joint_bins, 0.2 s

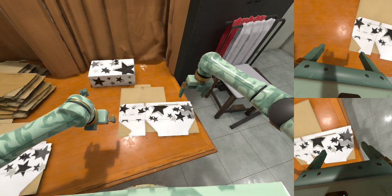R joints 57 34 -57 71 94 -103 61, 538 -259 135, 0 8 -100, 0 -100 -8, 110. L joints 35 42 -57 126 70 -116 103, 394 185 165, 34 2 -94, 0 -100 -2, 110. Torso joints 394. Base. Head -3 53. Camera 122 -4 673, 60 -3 -80, -5 -100 0

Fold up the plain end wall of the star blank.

131 132 127 136 131 126 133 255 131 129 128 133 132 123 133 255 114 128 128 128 128 128
